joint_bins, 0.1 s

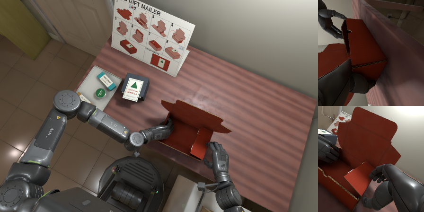R joints 55 85 -82 122 33 -15 62, 415 -286 968, 24 32 -92, 92 22 32, 56, tips 15 12 124, 22 84 125, 4 83 125, -12 83 122, -28 85 109. L joints 75 19 -111 107 4 -56 28, 462 -45 913, 75 16 -65, -17 98 4, 4, tips 16 -44 123, 22 -62 124, 5 -64 125, -12 -65 121, -28 -64 109. Torso joints 369. Base. Camera 273 -99 1870, 26 12 -96, 44 -90 1

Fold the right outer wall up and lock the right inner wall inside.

138 127 121 125 167 126 86 147 128 128 128 128 127 128 128 128 128 128 128 128 128 128 128 128 128 128 128 128 128 128 0 128 128 128 128 128 128 128 128 128 128 128 128 128 128 128 128 128 128 128
